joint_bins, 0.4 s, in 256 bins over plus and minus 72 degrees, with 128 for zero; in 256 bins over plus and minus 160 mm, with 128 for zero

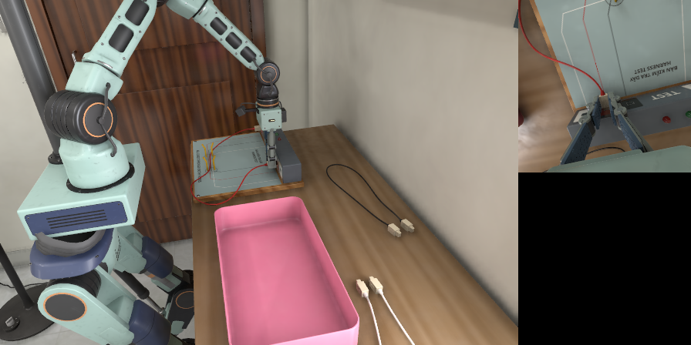R joints -51 45 -32 103 34 42 0, 467 222 60, -1 0 -100, 0 100 0, 17. Torso joints 356. Base. Camera 293 -805 621, 11 86 -50, 98 -17 -7

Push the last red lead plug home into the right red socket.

130 131 127 123 129 132 127 16 127 128 128 128
